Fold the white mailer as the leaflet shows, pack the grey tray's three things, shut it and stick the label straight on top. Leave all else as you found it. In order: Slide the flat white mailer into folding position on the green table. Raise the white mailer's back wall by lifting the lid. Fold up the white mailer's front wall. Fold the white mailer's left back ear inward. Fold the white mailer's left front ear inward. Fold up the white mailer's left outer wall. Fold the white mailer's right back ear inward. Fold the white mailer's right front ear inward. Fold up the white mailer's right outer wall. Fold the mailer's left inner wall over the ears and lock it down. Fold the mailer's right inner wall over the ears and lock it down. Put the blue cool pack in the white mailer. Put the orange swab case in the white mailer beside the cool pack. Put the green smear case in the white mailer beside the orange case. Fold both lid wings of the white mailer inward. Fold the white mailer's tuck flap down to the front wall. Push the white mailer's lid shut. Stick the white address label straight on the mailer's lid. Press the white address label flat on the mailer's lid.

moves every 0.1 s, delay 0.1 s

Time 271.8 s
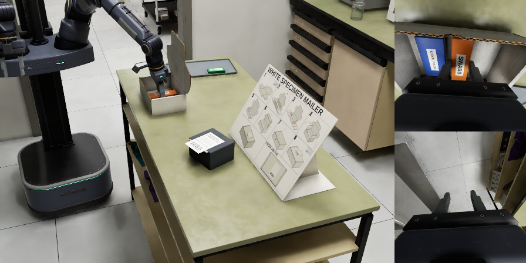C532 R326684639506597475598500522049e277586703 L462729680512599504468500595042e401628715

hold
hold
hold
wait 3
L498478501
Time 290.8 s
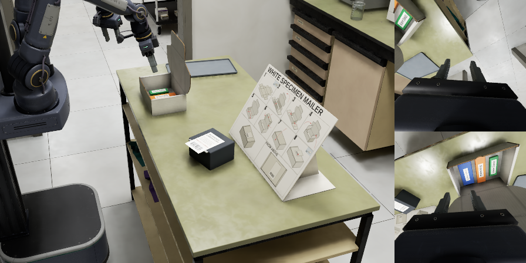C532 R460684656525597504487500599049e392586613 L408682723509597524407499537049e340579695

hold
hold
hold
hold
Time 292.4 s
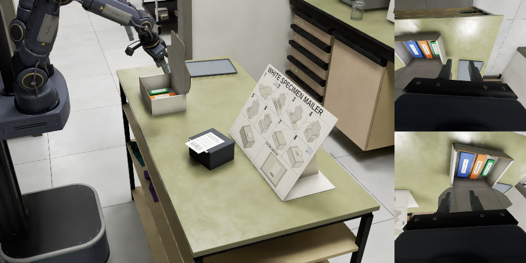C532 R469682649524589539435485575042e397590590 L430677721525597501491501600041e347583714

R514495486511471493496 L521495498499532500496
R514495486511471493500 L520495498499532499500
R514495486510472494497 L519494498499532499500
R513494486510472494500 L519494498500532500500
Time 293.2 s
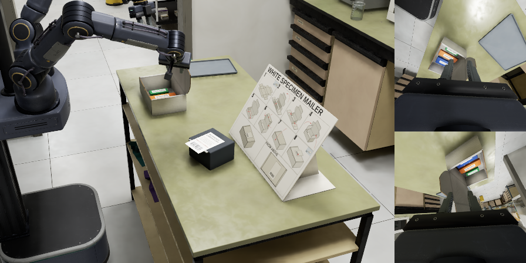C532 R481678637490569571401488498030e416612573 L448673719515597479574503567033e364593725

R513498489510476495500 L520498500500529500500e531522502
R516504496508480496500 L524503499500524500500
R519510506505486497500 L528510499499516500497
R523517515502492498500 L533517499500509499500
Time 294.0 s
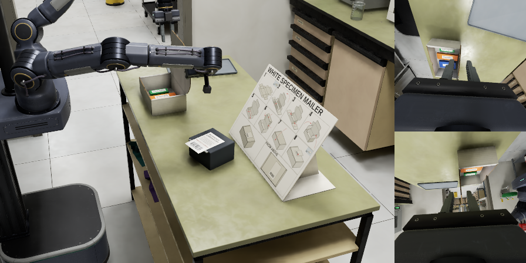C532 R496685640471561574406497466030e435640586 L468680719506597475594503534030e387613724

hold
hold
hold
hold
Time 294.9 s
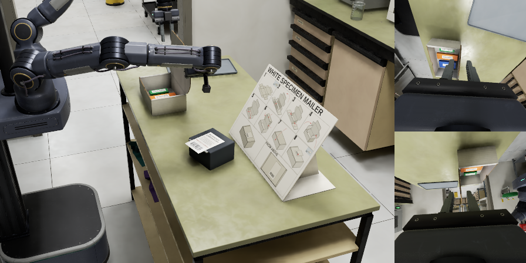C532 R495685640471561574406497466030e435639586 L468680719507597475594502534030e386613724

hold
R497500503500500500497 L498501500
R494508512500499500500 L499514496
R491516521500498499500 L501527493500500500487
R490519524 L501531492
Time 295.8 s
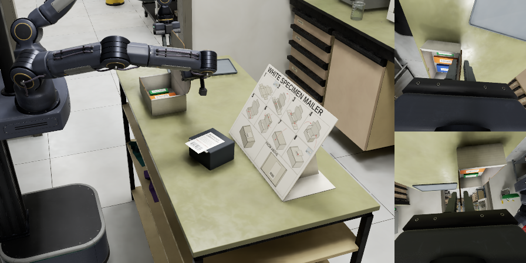C532 R492692650470561573407497464015e435639587 L469693715506597475594503534017e389616724

R498499500500500500485 L499499501500500500484
hold
hold
L498499500
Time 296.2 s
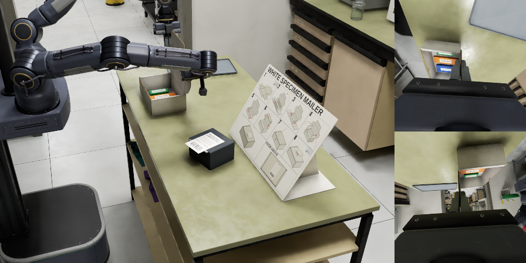C532 R492693650470561573407497464002e435639587 L469693716506597475594503534002e389616724

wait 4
R497498500499507501500 L497499500500493501500
R495498499499516502500 L496499499500485502500
R492498499498524501500 L493499497500477501500
R489498499498530500500 L491499495501471501500
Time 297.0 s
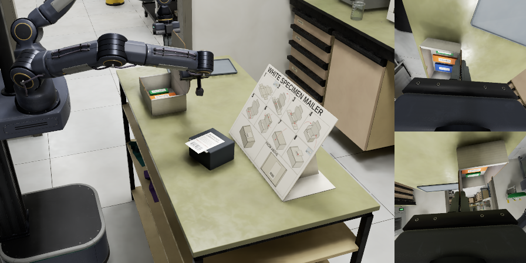C532 R491692649481562576402496479002e429630579 L468693715508597476588504547002e387612723

R487498501499534500500 L490499493502467501500
R486498502498537500500 L491499491502464501500
R487498505498538500500 L492499490502463501500
R487498507498538500500 L493499490502463501500e494486468
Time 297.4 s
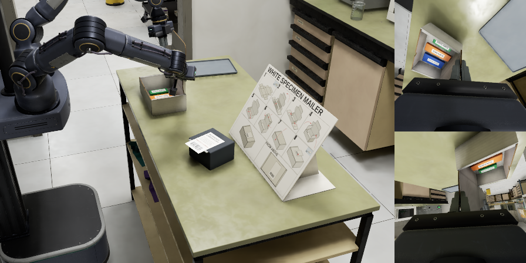C532 R486692650520564574404497529002e415612571 L465692712518597484555504583002e381604716

R488499508498538500500 L495499489502463501500
R489499509499537500500 L497499489502463501500
R491499511499537500500 L499499489502464500500
R492498512499535500500e499482548 L499499489502465500500
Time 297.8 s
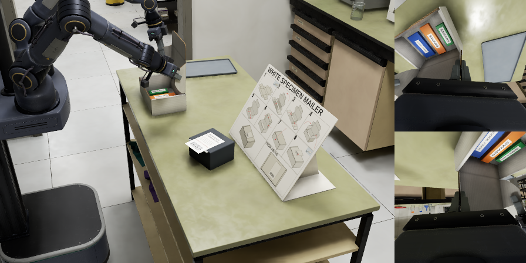C532 R482692652557565550435498576002e409600582 L463692707522598497504502600002e380600701

R494498510499530499500 L500499491501470500500
R495499508499524499500 L501500492501476500500
R495501503501515496500 L498501495502486496500
R492503499503505491500 L493503497503495491500
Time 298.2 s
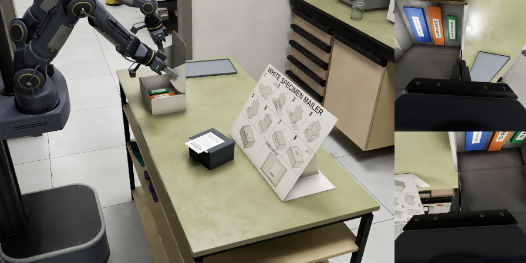C532 R480692656573565521471501596002e410598595 L464692704521597508465500594002e380601691

R489506496505500485500 L488506497505499485500
R486508495506499480500 L485508496507500480500
R486511496507500477500 L484511496508500478500
R486512496508501476500 L484513496508500476500
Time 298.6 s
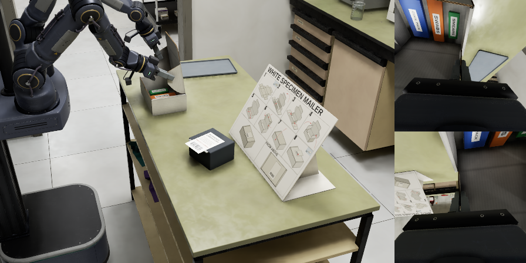C532 R475695654586543526472499596002e420609593 L459695702543589516464501593002e371595682

R487512497507501478500 L486513496507500478500
R489511497506500481500 L488512497506500481500
R492508498504500486500 L491509498505500486500
R494505499503500490500e513529505 L494506499503500490518
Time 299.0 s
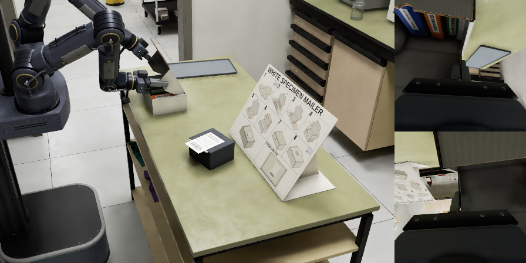C532 R470700653595513529471498596002e433628598 L454700700568570524465502594002e367600664

R497502500502501495500
hold
L499500500500499500500
hold
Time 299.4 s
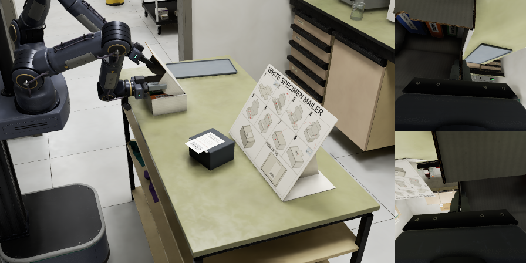C532 R469701652596507529472497596002e434632599 L453701700572565525465503594019e368603661

L499499500
hold
hold
hold
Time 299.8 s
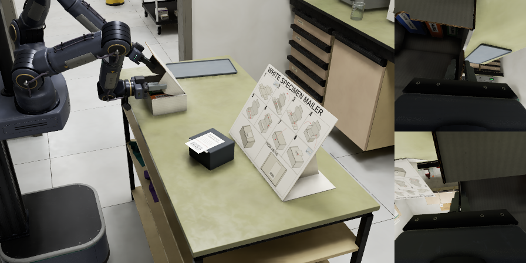C532 R469701652596507528472498596002e434632599 L453701700571565526464502593020e368603661

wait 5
L485484495500502501500
L472468489501505502508
R499499500 L471461488503511505500
L480463490505516509518
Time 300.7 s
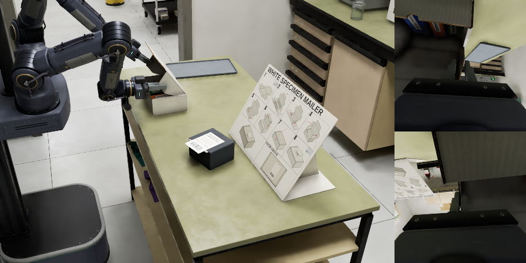C532 R469701652596506529472498596002e434632599 L446693697571566523469501595020e355593665

L489463493506521513500
L494464493507525514516
L497465494508526515500
L500466493508527515505
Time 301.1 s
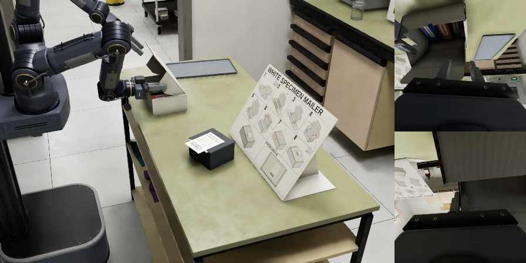C532 R470701652596507528472498596002e434632598 L442678693563577508502489599047e345581691

L506473490508526514500
L513482486507526514504e521506520
L520491481507526515500e535512505
L525496479507526515503
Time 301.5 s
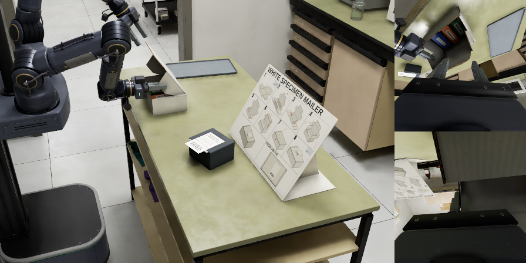C532 R469701652596507528472498596002e434632599 L446668689546589496542483589056e352583702

L527499479508526515500
L528499479508527515503
L528498479507526514500
L527498481507524513504
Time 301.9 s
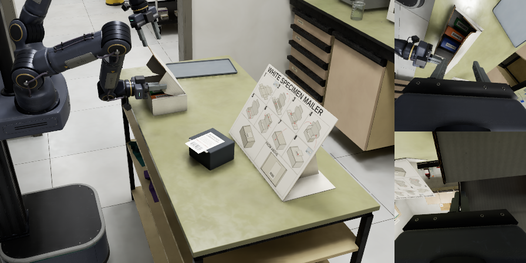C532 R470701652596507528472498596002e434632599 L458668680522597494575487565062e373594698

L524500483507522512500
L521503486506520511500
L513508489504515508500
L504515492502509505500
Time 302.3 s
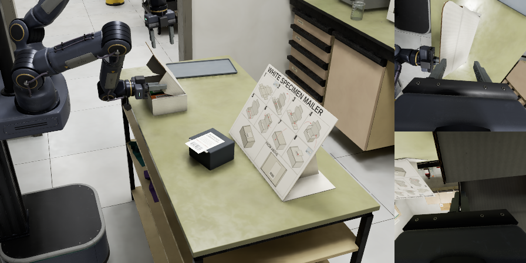C532 R470701652596507528472498596002e434632599 L468669673503600498593498537066e391614690

L494520494501504502500
L487522495
L484523495
L485525496
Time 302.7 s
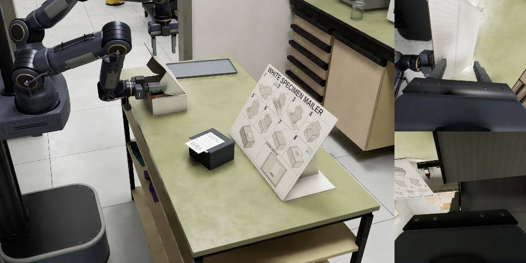C532 R470701652596506528472498596002e435633599 L466677670500600500595500532066e389612690

L489528497
L493528499500500500486
L497526500501500499500
R499498501500500501516 L501523502501500497500
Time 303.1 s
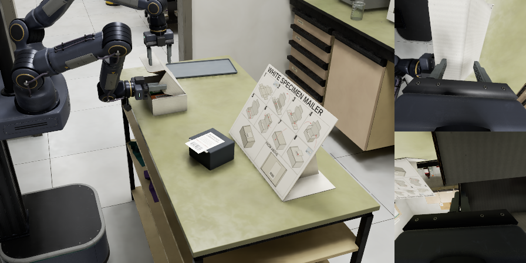C532 R469702652596506529472497596002e435633599 L462687669500600499595501532066e389611690

L502516502501500497500
L502508502
hold
hold
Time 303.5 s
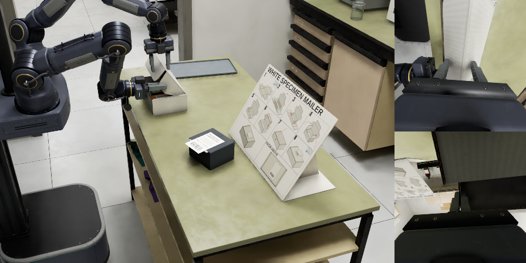C532 R470701652596506528472497596006e434632599 L463692669502600501595498531053e389612690

hold
hold
hold
R484497493498500499500
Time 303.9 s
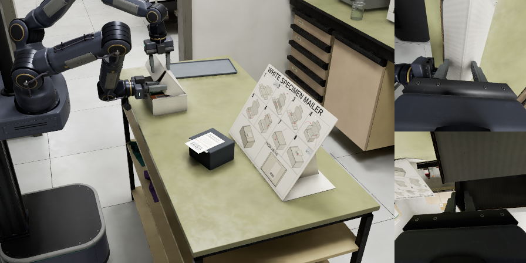C532 R469701652596506529472497596018e434632599 L463693669502600501595498531053e389612690

R470494484495499497500 L500502502501500498490
R472489475488498494500 L500504501503500491490
R484485469481498491500 L500507501506500483490
R498481463474498487500 L499510500508500476500
